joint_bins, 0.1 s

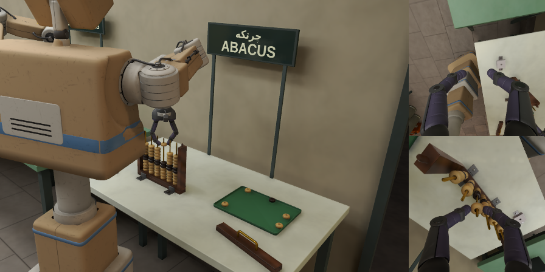R joints 100 -2 -116 71 -68 18 45, 433 -88 190, 0 0 -100, -49 87 0, 21, tips 0 -19 146, 0 18 146. L joints 124 46 -121 114 -75 18 -52, 359 329 284, 0 0 -100, 89 -45 0, 39, tips 0 28 146, 0 -28 147. Torso joints 585. Base. Camera -742 -667 712, 88 31 -35, 34 -94 4

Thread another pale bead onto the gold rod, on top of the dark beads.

121 125 122 122 134 126 127 13 128 128 128 128 128 128 128 128 128 128 128 128 128 79 128 128 128 128 128 128 128 128 128 128
